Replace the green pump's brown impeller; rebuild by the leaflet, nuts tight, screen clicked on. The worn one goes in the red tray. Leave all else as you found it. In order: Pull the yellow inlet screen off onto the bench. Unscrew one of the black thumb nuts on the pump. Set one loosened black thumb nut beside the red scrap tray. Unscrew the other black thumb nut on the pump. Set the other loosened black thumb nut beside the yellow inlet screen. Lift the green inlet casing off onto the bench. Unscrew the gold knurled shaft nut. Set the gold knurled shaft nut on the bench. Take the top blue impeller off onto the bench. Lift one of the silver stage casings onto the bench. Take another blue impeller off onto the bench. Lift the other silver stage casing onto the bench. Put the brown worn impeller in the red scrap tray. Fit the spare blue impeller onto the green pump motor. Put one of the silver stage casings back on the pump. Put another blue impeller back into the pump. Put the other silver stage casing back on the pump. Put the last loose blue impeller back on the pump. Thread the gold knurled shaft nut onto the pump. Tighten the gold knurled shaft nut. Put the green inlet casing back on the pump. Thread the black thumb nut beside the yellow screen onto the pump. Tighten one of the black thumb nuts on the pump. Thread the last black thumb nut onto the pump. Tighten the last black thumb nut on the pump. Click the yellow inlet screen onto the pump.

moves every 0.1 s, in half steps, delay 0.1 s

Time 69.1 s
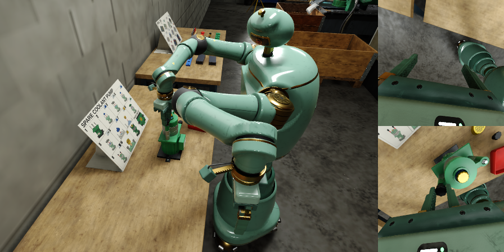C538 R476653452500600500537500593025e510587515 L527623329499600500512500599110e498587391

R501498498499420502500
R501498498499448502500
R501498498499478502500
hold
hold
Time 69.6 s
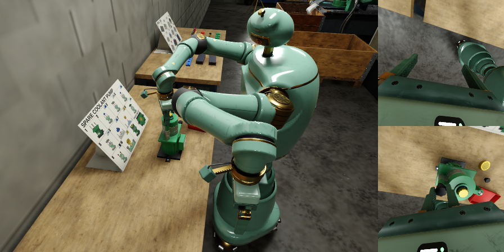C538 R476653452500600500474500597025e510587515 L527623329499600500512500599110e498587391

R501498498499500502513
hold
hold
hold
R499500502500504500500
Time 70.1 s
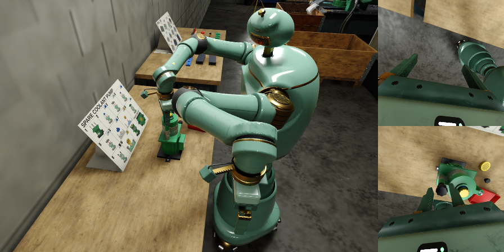C538 R476653451500600500474500597038e510587515 L528623328499600500512500599110e498587391

R501500503500526500500e498508506
R502500501500554500500
R502500501500586500500
R502500501498608499500
R500498500498616499500
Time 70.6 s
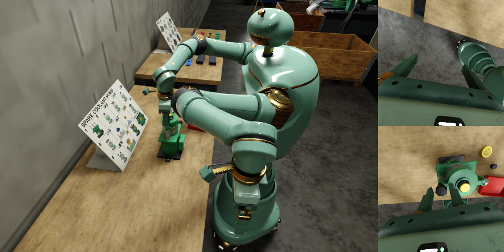C538 R476653452500600500513500599038e510588515 L527623328499600500512500599110e498587391

R500498500500618500500
R502500501500618500500
R502500501500618500500
R502498501500618500500
R500498500499618502500
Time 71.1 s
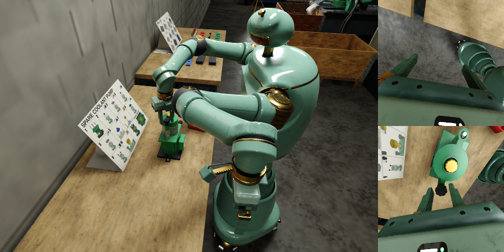C538 R476653452500600500595500533038e510589515 L528623328499600500512500599110e498587391

R500500500499618502500e498510506
R502500501498618499500
R502500501498618499500
R500498500500618500500
R502500501500618500500
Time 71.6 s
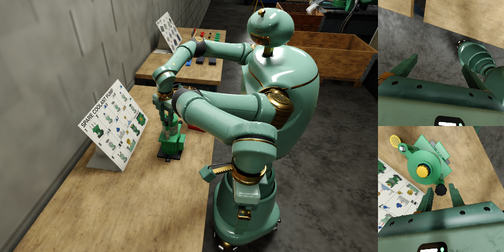C538 R476653452500600500570500429038e509591516 L527623329499600500512500599110e498587391

R502500501500618500500
R502498501500618500500e497518503
R502498501500618500500
R500500500500618500500
R500500500500618500500
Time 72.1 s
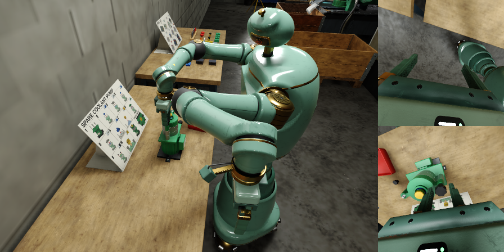C538 R476653452500600500477500403038e508594517 L528623328499600500512500599110e498587391

R503500499500618500500
R502500501500618500500
R502498501500618500500
R502500501500618500500
R502500501498618499500
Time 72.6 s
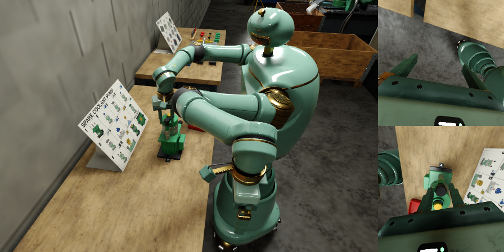C538 R476653452500600500401500489038e508597517 L528623328499600500512500599110e498587391

R500500500500614500500
R500498500500594500500
R502500501500566500462
R502500501500534500500
R500498500500512500500
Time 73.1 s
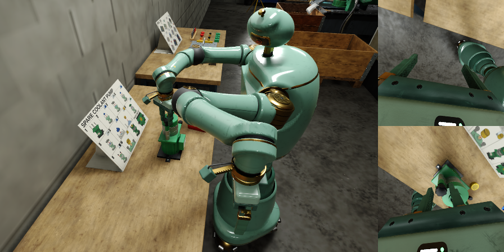C538 R476653452500600500432500573036e508601517 L528623328499600500512500599110e498587391

hold
R500498500500494500500
R500498500500472500500
R500498500500446500500
R500498500500416500500
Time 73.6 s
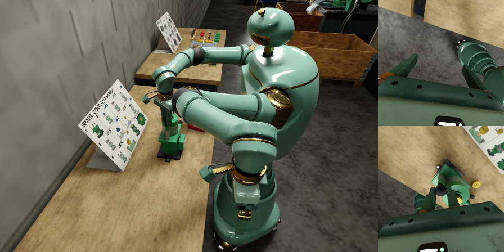C538 R476653452500600500433500574025e508601517 L528623329499600500512500599110e498587391

R500498500500394500500e501494503
R500498500500384500500
R500498500500382500500
R500498500500382500500
R500498500500382500500
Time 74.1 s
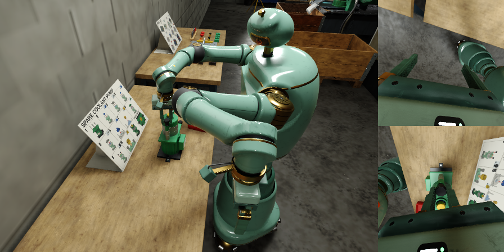C538 R476653452500600500402500482025e508598517 L528623329499600500512500599110e498587391

R500498500500382500500
R500498500500380500500
R500498500500380500500
R500498500500382500500
R500498500499382502500
